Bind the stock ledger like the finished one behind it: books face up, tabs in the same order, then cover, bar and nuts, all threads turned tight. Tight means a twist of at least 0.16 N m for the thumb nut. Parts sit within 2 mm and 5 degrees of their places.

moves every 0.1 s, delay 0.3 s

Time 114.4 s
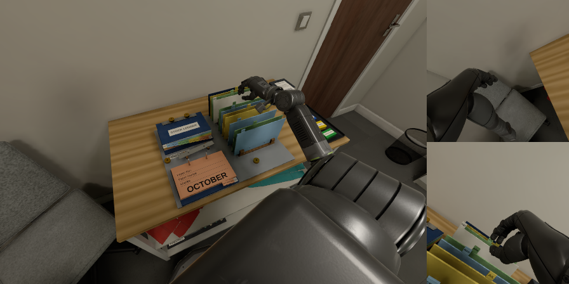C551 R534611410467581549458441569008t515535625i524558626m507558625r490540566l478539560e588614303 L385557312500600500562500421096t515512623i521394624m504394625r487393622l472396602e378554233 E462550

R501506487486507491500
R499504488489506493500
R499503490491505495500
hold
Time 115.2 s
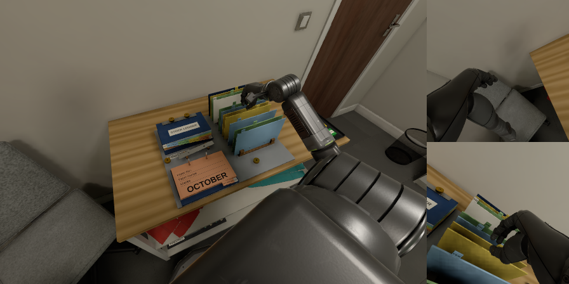C551 R537617401490597522461476589008t515535625i524558626m507558625r490540566l478539560e590608309 L385557312500600500562500421096t515512623i521394624m504394625r487393622l472396602e378554233 E462550

R499499499
R499504498
R499512497
R499518497
R499517497
R499514497
R500511498
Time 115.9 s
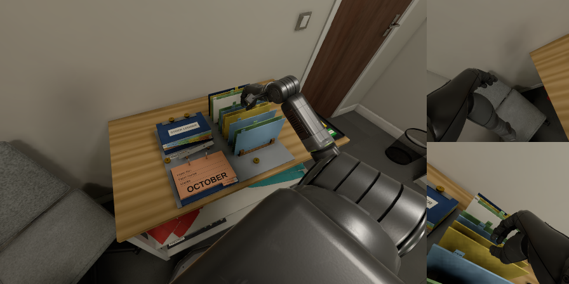C551 R537620401490597522461476589008t515535625i524558626m507558625r490540566l478539560e590609308 L385557312500600500562500421096t515512623i521394624m504394625r487393622l472396602e378554233 E462550

R500509499
R500508499
R500506499
hold
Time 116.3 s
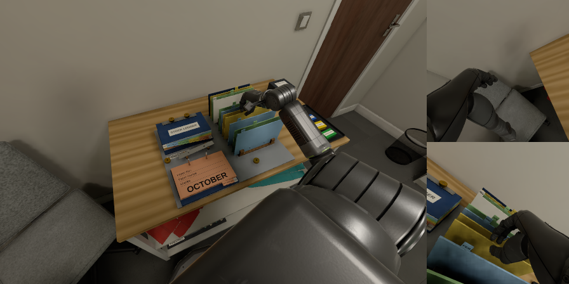C551 R537625400490597522461476589008t515535625i524558626m507558625r490540566l478539560e589611306 L385557312500600500562500421096t515512623i521394624m504394625r487393622l472396602e378554233 E462550

Rm499500500
hold
hold
Rm500501501
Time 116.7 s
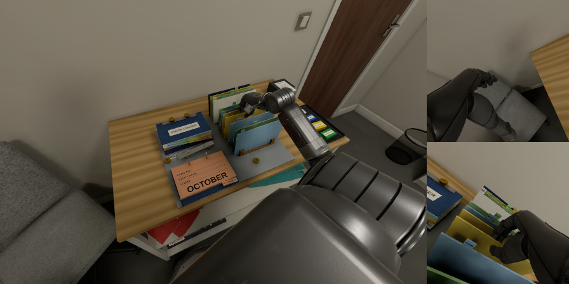C550 R537627401490597523461475589008t515535625i524558626m507558625r490540566l478539560e589612305 L385557312500600500562500421096t515512623i521394624m504394625r487393622l472396602e378554233 E462550

Rt500506500i500495500m500496501
hold
Rt500506500i500494500m500495500
Rt500503499i499498499m500498499
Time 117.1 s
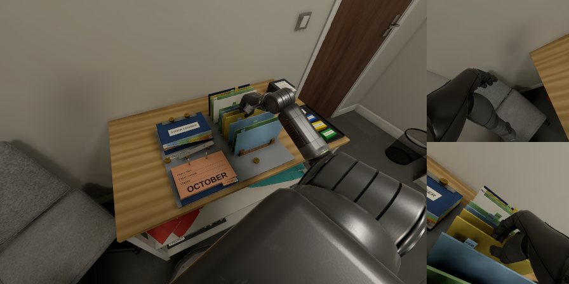C550 R537628401490597523461475589007t515535625i524558626m506558625r490540566l478539560e589612305 L385557312500600500562500421096t515512623i521394624m504394625r487393622l472396602e378554233 E462550

Rt501511496i498494498m500495497r500500498l501501498
Rt502518492i497492496m499492495r500500497
Rt502520492i498490496m499491495l501500497
R499498500i498489496m499490495r500500497l501500497
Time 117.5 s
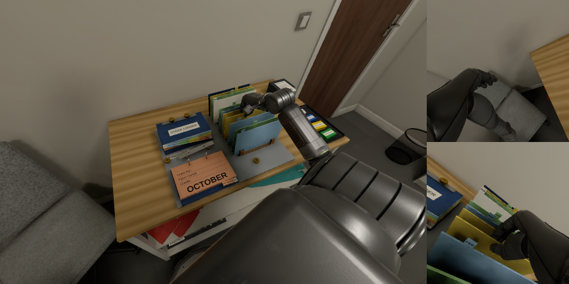C551 R537628401490597522461476589000t515539625i524554626m506554626r490540566l478539560e589612305 L385557312500600500562500421096t515512623i521394624m504394625r487393622l472396602e378554233 E462550

R499493501t502519492r500500497
R499484501r500500497l500500498
R499474500r500500497l500500498
R499467499
R499460498r500501497l500501498
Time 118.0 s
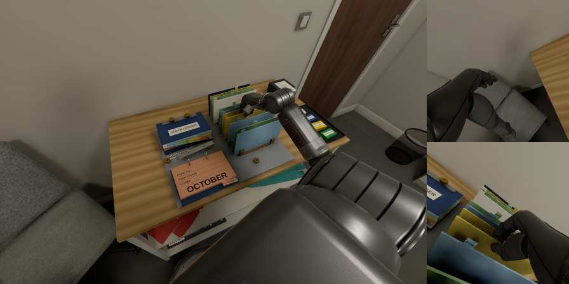C551 R537628401490597522461476589000t515541624i524553626m506554625r490540562l479540555e589612305 L385557312500600500562500421096t515512623i521394624m504394625r487393622l472396602e378554233 E462550

R499452498
R499445498
R500441499r499501499l500501499
R500441499501500500500
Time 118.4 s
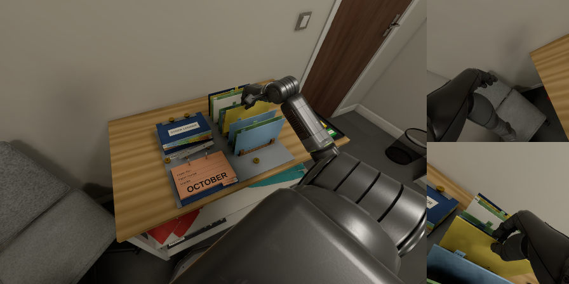C551 R537614401490597522461476589000t515541624i524553626m505553625r491541558l479540553e591606312 L385557312500600500562500421096t515512623i521394624m504394625r487393622l472396602e378554233 E462550

R500444500502499500500
R499456502506498502500r500501499l500501499
R498473506511496504500
R497488508516495506500
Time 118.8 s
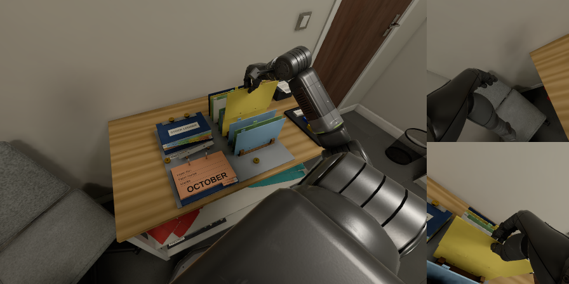C551 R537592401490597523461475589000t515541624i524553626m505554625r490542557l478541552e593595321 L385557312500600500562500421096t515512623i521394624m504394625r487393622l472396602e378554233 E462550

R496493509518494507500
R495494508519495508500
R493494507519495508500
R492496505519496509500
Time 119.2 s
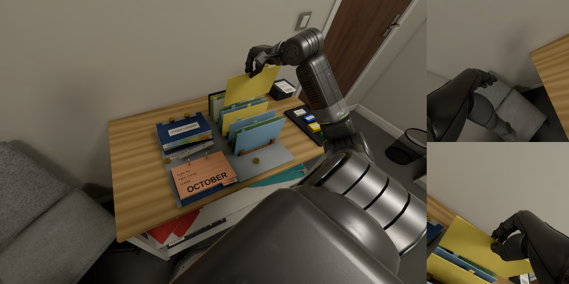C551 R536582405483591537459459581000t515541624i524553626m505553625r490543556l478542551e591599319 L385557312500600500562500421096t515512623i521394624m504394625r487393622l472396602e378554233 E462550

R490495504518496509500
R489496502518497510500
R487496501518498510500
R484498498518498510500
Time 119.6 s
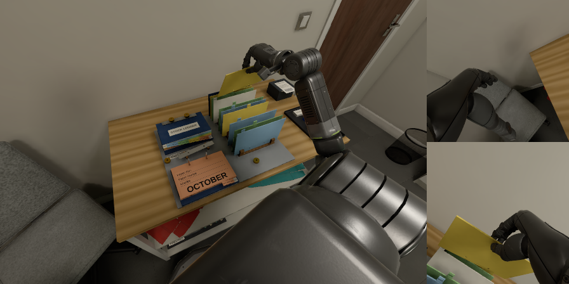C551 R533580408472579555459438567000t515541624i524553626m505553625r490543556l478542551e587607314 L385557312500600500562500421096t515512623i521394624m504394625r487393622l472396602e378554233 E462550

R481498494518499510500
R477500490518499511500
R474501485518500511500
R470504478517501511500
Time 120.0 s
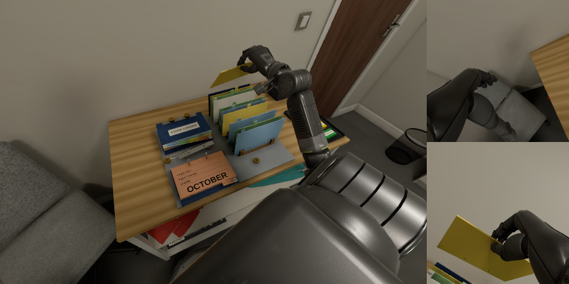C551 R527578410459556572468417546000t515541624i524553626m505553625r490543556l478542551e579618306 L385557312500600500562500421096t515512623i521394624m504394625r487393622l472396602e378554233 E462550

R466507471517502511500
R463511464517502511500
R463514458515502510500
R465517454513502508500
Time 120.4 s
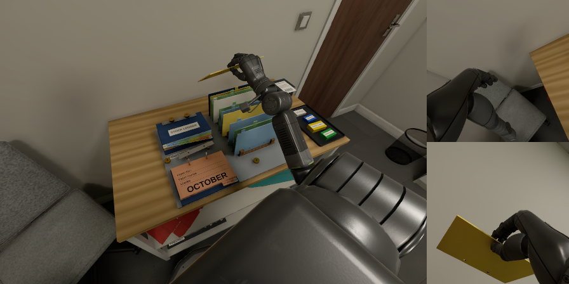C551 R518579405454534582479406528000t515541624i524553626m505553625r490543556l478542551e574624299 L385557312500600500562500421096t515512623i521394624m504394625r487393622l472396602e378554233 E462550

R467520452510503507500
R471522452508502505500i497489495r500501500e496506468
R474525451507502504500
R479527452506501503500
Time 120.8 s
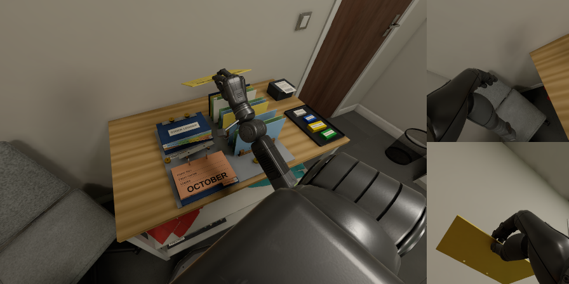C551 R504584390454511588493401509000t515541624i524553626m505553625r490543556l478542551e568630286 L385557312500600500562500421096t515512623i521394624m504394625r487393622l472396602e378554233 E462550

R481530452505501503500
R485532453505501502500e508496477
R488535453504501502500e512495483
R492537455503500502500e512494485
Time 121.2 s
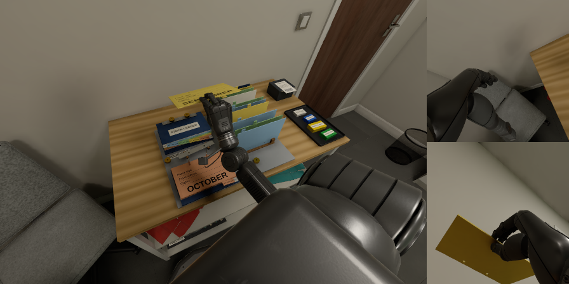C550 R493593372456500590499400499000t515541624i524553626m505553625r490543556l478542551e566631273 L385557312500600500562500421096t515512623i521394624m504394625r487393622l472396602e378554233 E462550

R495540456502500501500e511495487
R499541457502500501500e511495492
R503543458502501501500e509496492
R506542462502501501500e504497490
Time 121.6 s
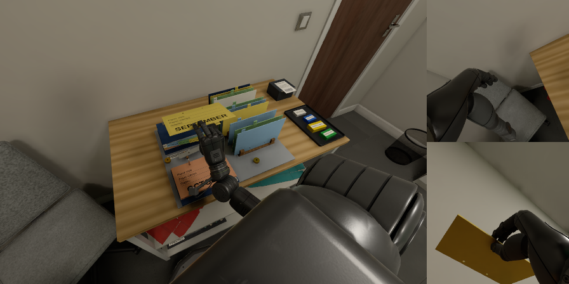C550 R488606353458494591503400494000t515541624i524554626m505553625r490543556l478542551e570630264 L385557312500600500562500421096t515512623i521394624m504394625r487393622l472396602e378554233 E462550

R508542465502500500500e503498494
R509537471502500500500e504498502
R509529480e503499504
R507520488501500500500
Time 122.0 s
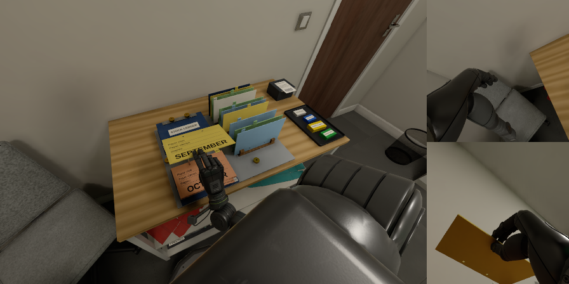C550 R489624334460490591505400491000t515541624i524554626m505553625r490543556l478542551e573628259 L385557312500600500562500421096t515512623i521394624m504394625r487393622l472396602e378554233 E462550

R503510495
hold
Rt501519493i497488495m500491496
hold
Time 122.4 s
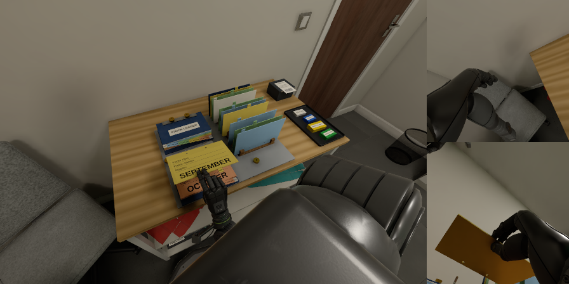C550 R492634327460489591505401490000t515541624i524554626m505553625r490543556l478542551e573628259 L385557312500600500562500421096t515512623i521394624m504394625r487393622l472396602e378554233 E462550

R501500501
R501506501502500500500
R502513502505500500500
R502517502507500501500
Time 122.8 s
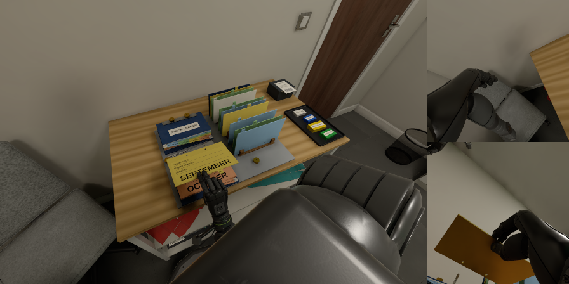C550 R492635326460488591505401489000t515541624i523554626m506554626r490543556l478542551e573628259 L385557312500600500562500421096t515512623i521394624m504394625r487393622l472396602e378554233 E462550

R502518502507499500500
R501515501505499500500
R501511501
R500509500
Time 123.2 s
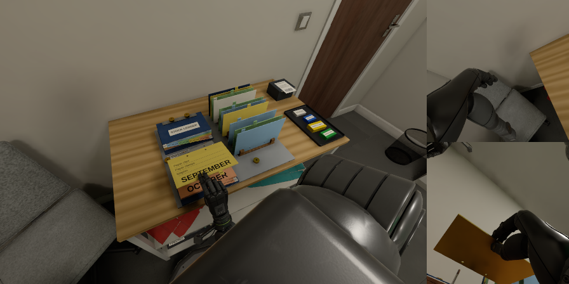C550 R493639327460483590505401484000t515541624i523554626m506554626r490543556l478542551e570629262 L385557312500600500562500421096t515512623i521394624m504394625r487393622l472396602e378554233 E462550

R500507500
R500505499
R500504499
R500504499
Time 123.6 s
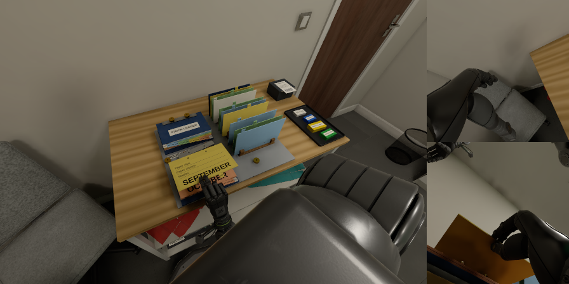C550 R493644327459479589505402480000t515541624i523554626m506554626r490543556l478542551e567631265 L385557312500600500562500421096t515512623i521394624m504394625r487393622l472396602e378554233 E462550

R502504501
R501504501
R500504501
R499505500498500500500
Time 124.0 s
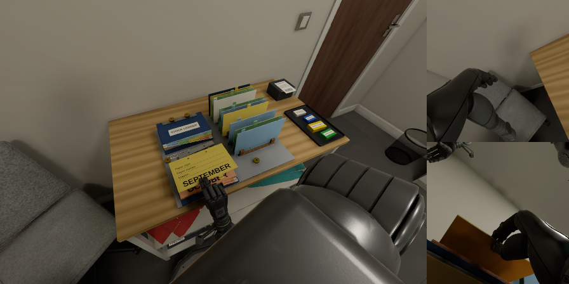C550 R493646327459479589505402480000t515541624i523554626m506554626r490543556l478542551e565631265 L385557312500600500562500421096t515512623i521394624m504394625r487393622l472396602e378554233 E462550

R500506500496500499500
R500507500495500498500
R500507501495500497500
R500506501494500497500
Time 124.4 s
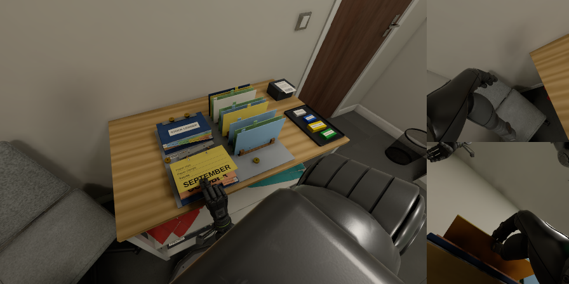C550 R493648327459480589505402481000t515541624i523554626m506554626r490543556l478542551e564632265 L385557312500600500562500421096t515512623i521394624m504394625r487393622l472396602e378554233 E462550

R500504501493500497500
R501503500491500496500
R501502500490500495500e516494495
R501501499490500495500
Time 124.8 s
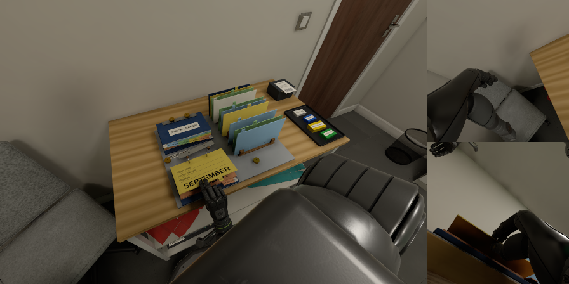C550 R493651327459488590502401488000t515541624i523554626m506554626r490543556l478542551e565631264 L385557312500600500562500421096t515512623i521394624m504394625r487393622l472396602e378554233 E462550

R500501499491500496500
R500501500493500497500
hold
hold
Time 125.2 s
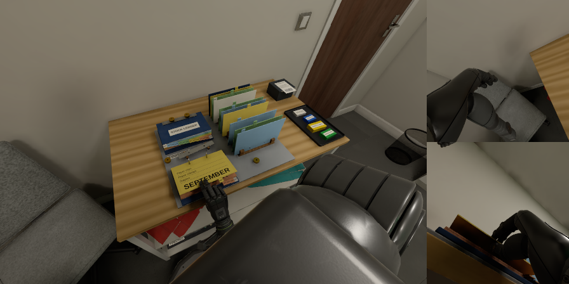C550 R493653327458502591496400501000t515541625i523553626m506553626r490543556l478542551e570629261 L385557312500600500562500421096t515512623i521394624m504394625r487393622l472396602e378554233 E462550

hold
R501498500t501511496i499494497m500495497
Rt500501500i500499500m500499500
R500498500t500499500i500501500m500501500
Rt500499500i500502500m500502500
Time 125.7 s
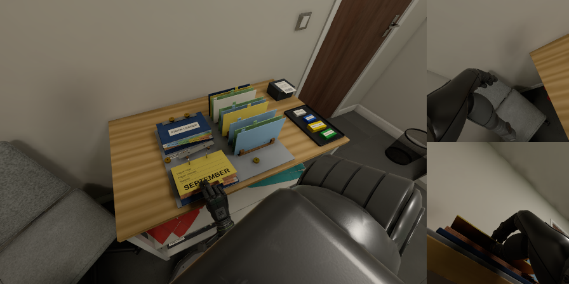C550 R493654327459509591493400507000t515540625i523553626m506553625r490543556l478542551e572628259 L385557312500600500562500421096t515512623i521394624m504394625r487393622l472396602e378554233 E462550

R501498498t500499500i500502500m500502500
R502498496t500498499i500503500m500503500
R504499493t500497499i499503500m500504500
R504499490t500497499
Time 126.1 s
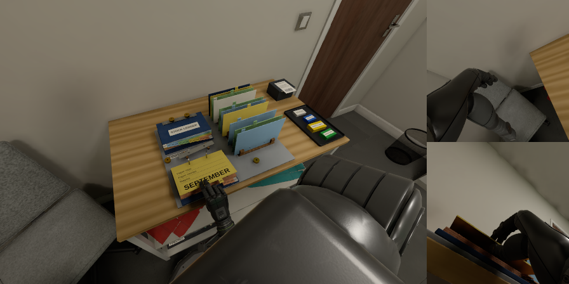C550 R493653327459509591493400507002t515538625i524555626m506555626r490543556l478542551e573628259 L385557312500600500562500421096t515512623i521394624m504394625r487393622l472396602e378554233 E462550

R505499488
R506496488t500499500i500501500
R505490490
R504482494t500501500i501500500r500500503l500499501
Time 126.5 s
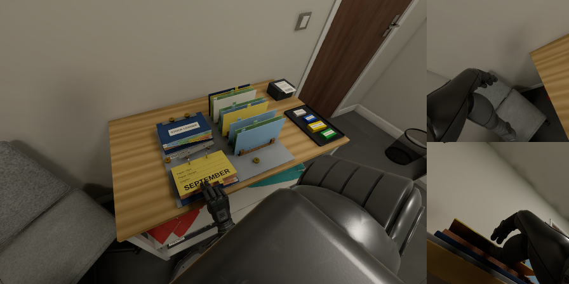C550 R494653324458509591493400507010t515534624i523558626m506559626r490543556l478542551e574627257 L385557312500600500562500421096t515512623i521394624m504394625r487393622l472396602e378554233 E462550

R500476506t500502500r500498506l501498505e512494501
R498472520m500499500r500499503l500498503
R496467533499499499500r500498505l501498505
R496463540r500499504l500499504
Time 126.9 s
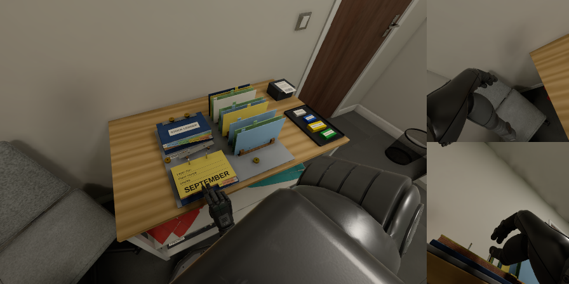C550 R495649321458509591493400507010t515533624i523559626m506559626r490543557l478542551e577625254 L385557312500600500562500421096t515512623i521394624m504394625r487393622l472396602e378554234 E462550

R497461544499498498500r500499504
R498462546499498498500l500500502
R499463548498497498500r500500502
R501465550497497498500
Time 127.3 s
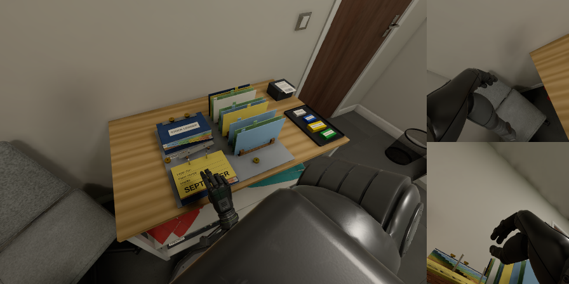C550 R494635333458511590492401508008t515535624i524559626m506558626r490541564l478539558e582624260 L385557312500600500562500421096t515512623i521394624m504394625r487393622l472396602e378554233 E462550

R503467551497497497500e505499529
R505470552497497496500e504499530
R507472553496497496500e503498531
R509474555496497496500
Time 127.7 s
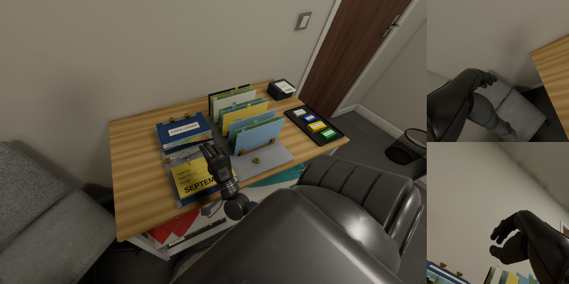C550 R494623350455514588489401510008t515535624i524558626m506558626r490541566l478539559e584624267 L385557312500600500562500421096t515512623i521394624m504394625r487393622l472396602e378554233 E462550

R511476555495497495500
R513479556494497494500
R514481557494498494500
R515484557493498493500
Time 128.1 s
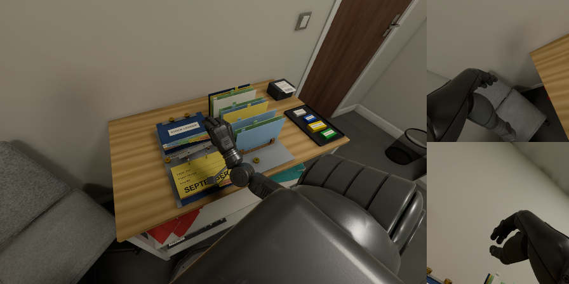C550 R496612370452521585483402514008t515535624i524558626m506558626r490541566l478539559e585623279 L385557312500600500562500421096t515512623i521394624m504394625r487393622l472396602e378554233 E462550

R517487557492498493500
R519489557492498492500
R521492557491499491500
R523494557489500491500e491486538
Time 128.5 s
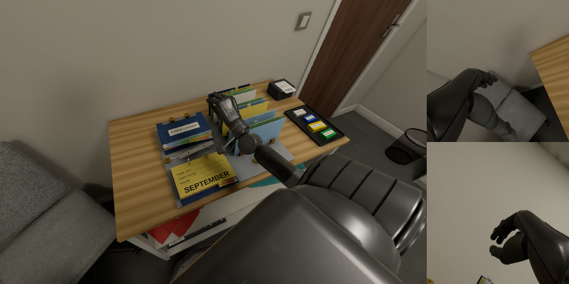C550 R501604395451533580473406522008t515535624i524558626m506558626r490541566l478539559e584619296 L385557312500600500562500421096t515512623i521394624m504394625r487393622l472396602e378554233 E462550

R524498556487501490500e486486537
R524500554486502489500e488481538
R525504550484503489500e489478537
R524507544483504489500
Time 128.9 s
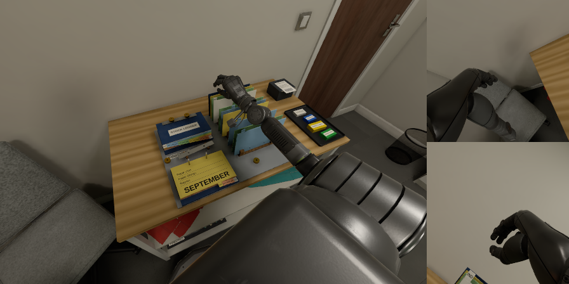C551 R509602417454549574462414534008t515535624i524558626m506558626r490541566l478539559e582612312 L385557312500600500562500421096t515512623i521394624m504394625r487393622l472396602e378554233 E462550

R523509536483506490500
R520509529483507491500
R518510522482508492500
R516511517482508492500
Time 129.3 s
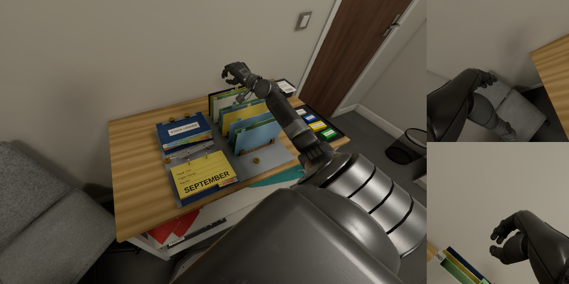C551 R519605436465570562452429552008t515535624i524558626m506558626r490541566l478539559e578603326 L385557312500600500562500421096t515512623i521394624m504394625r487393622l472396602e378554233 E462550

R514511511482509493500
R511511507483509494500
R509510502484509495500
R507509500485508496500
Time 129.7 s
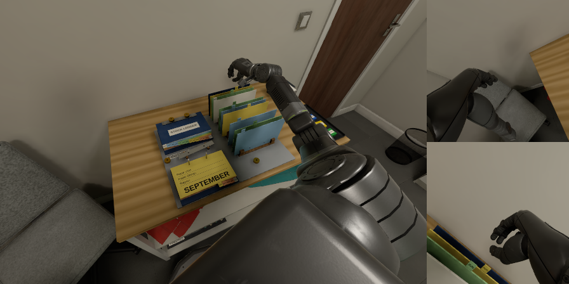C551 R527610444479586546452450572008t515535624i524558626m506558626r490541566l478539559e573596334 L385557312500600500562500421096t515512623i521394624m504394625r487393622l472396602e378554233 E462550

R505506497488506497500
R503504497491505498500
R502502497
hold
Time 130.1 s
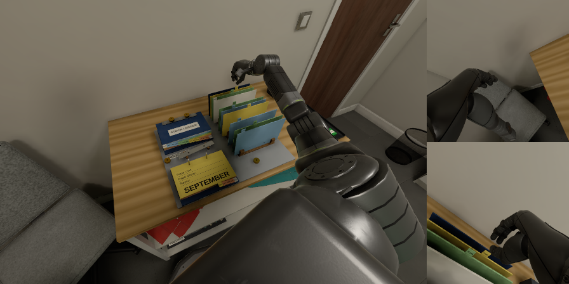C551 R530615445488595530458468585008t515535624i524558626m506558626r490541566l478539559e570592338 L385557312500600500562500421096t515512623i521394624m504394625r487393622l472396602e378554232 E462550

hold
hold
hold
hold
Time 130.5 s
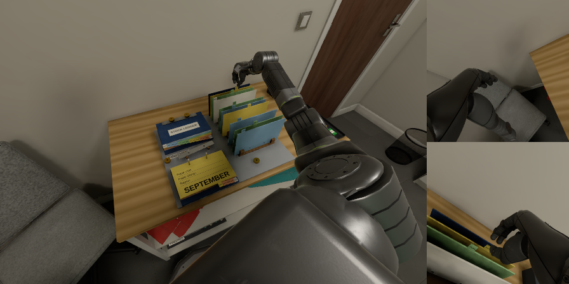C551 R532617444491597522461476589008t515535624i524558626m506558626r490541566l478539559e569591339 L385557312500600500562500421096t515512623i521394624m504394625r487393622l472396602e378554232 E462550

R499498498
R498497497
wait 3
R500507498
R500516497
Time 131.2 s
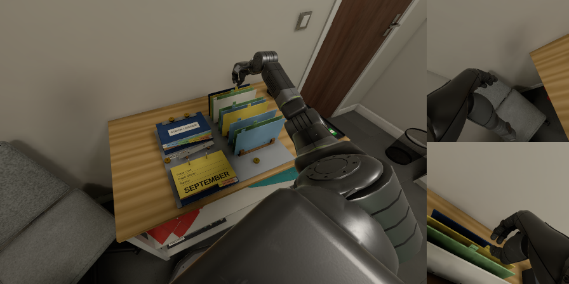C551 R531616444491597522461476589008t515535624i524558626m506558626r490541566l478539559e569591339 L385557312500600500562500421096t515512623i521394624m504394625r487393622l472396602e378554232 E462550

R500520497
R501516497
R500512498
R500510498
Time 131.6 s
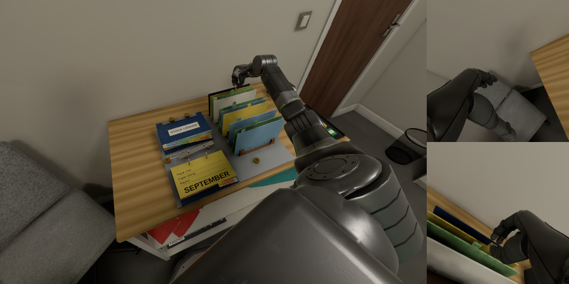C551 R531621444491597522461476589008t515535624i524558626m506558626r490541566l478539559e569592339 L385557312500600500562500421096t515512623i521394624m504394625r487393622l472396602e378554232 E462550

R500508498
R500508498
R500507498
Rt500494502
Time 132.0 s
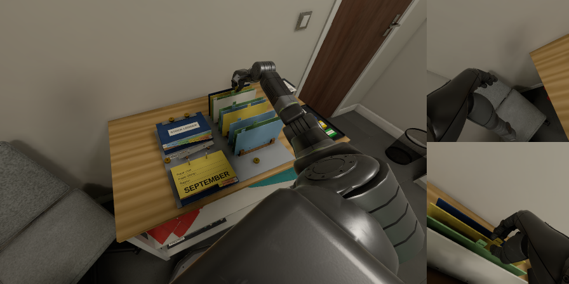C551 R531625444490597523461475589005t515538624i524558626m506558626r490541566l478539559e568594338 L385557312500600500562500421096t515512623i521394624m504394625r487393622l472396602e378554232 E462550

Rt500493502
Rt500491503
Rt500490503
Rt500500502i500494500m500494500
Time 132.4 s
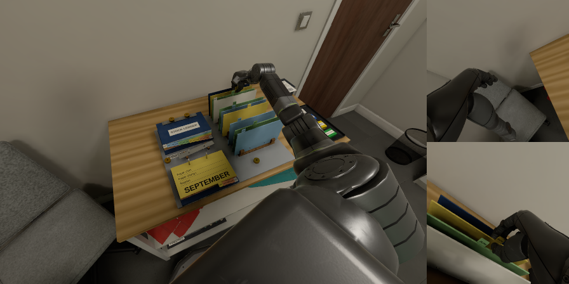C551 R531627444490597523461475589003t515541623i524558626m506558626r490541566l478539559e568594338 L385557312500600500562500421096t515512623i521394624m504394625r487393622l472396602e378554233 E462550

Rt500503501
Rt500501500i500493499m500499499
Rt501506498i499497499m499497498
Rt501513495i498494497m499493496r500500497l501500498
Rt502519492i497490496m499489495
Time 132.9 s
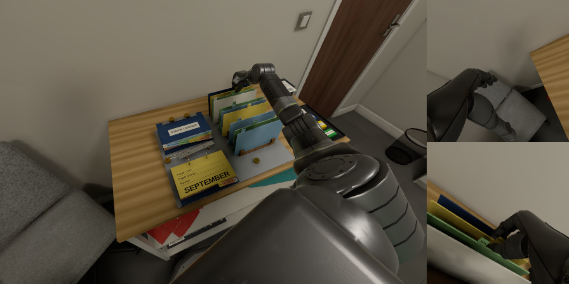C551 R531627444490597523461476589000t515541625i524555626m507555627r490541566l478539559e568594338 L385557312500600500562500421096t515512623i521394624m504394625r487393622l472396602e378554233 E462550

Rt502519491i497489495m499489494r500500497l501501497
R499500499t502518492r500500497
R499494500l500500498
R500484500r500500497l500500498
R500473500
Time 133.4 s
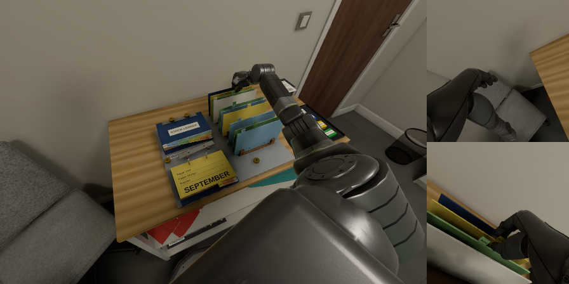C551 R531627444490597522461476589000t515543624i524555626m506556626r490541563l479539557e568595338 L385557312500600500562500421096t515512623i521394624m504394625r487393622l472396602e378554233 E462550

R500465498t503519492m500490495r500500497l500501498
R499457498
R500449498r500501497l500501498
R500444499
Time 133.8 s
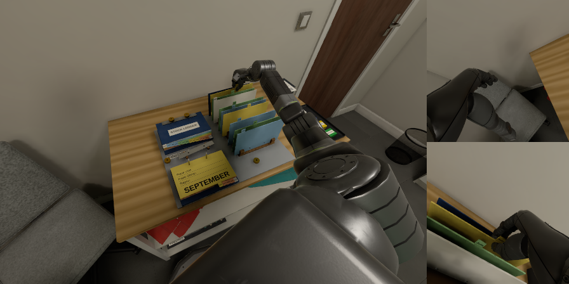C551 R531623444491597522461476589000t514542624i523555625m505555625r490541560l479540554e568593338 L385557312500600500562500421096t515512623i521394624m504394625r487393622l472396602e378554232 E462550

R500441498
R500441499500500501500r499501499l500501499
R499445499502499502500
R500458500506498503500
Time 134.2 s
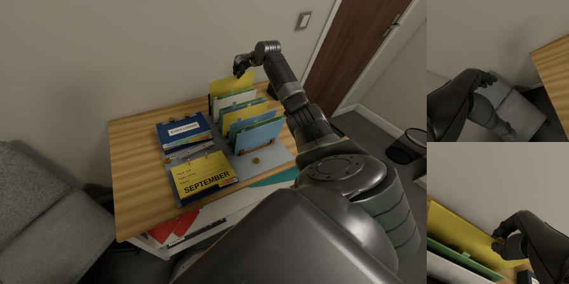C551 R531605444491597523461476589000t514542624i523555625m506555625r491541557l478541552e569587341 L385557312500600500562500421096t515512623i521394624m504394625r487393622l472396602e378554232 E462550

R500474502513497506500
R499488503517496508500
R498494501518496509500
R496494498518496510500
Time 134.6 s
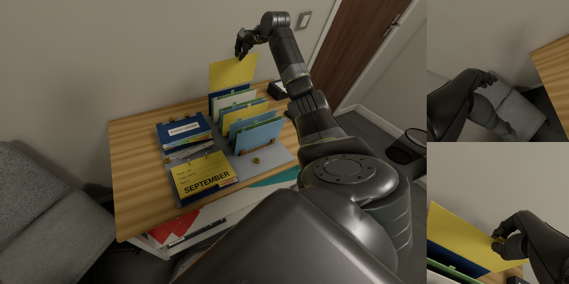C551 R531584444488596525461472588000t514542624i523555625m506555625r490542556l478542551e568579345 L385557312500600500562500421096t515512623i521394624m504394625r487393622l472396602e378554232 E462550

R494495494518497510500
R492496490518497510500
R491497487519498510500
R489498483518499510500
